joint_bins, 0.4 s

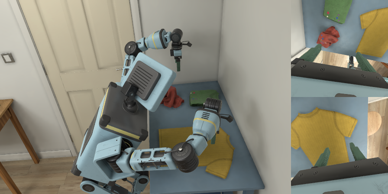R joints 140 22 -89 83 -75 100 -118, 550 -96 200, 0 0 -100, 0 -100 0, 64. L joints 23 131 29 87 131 -105 16, 430 435 359, 0 0 -100, 0 -100 0, 110. Torso joints 318. Base. Camera 313 -1046 1157, -7 82 -57, 99 1 -11

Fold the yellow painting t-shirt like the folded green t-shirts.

110 147 113 131 111 109 108 109 128 128 128 128 128 128 128 255 129 128 128 128
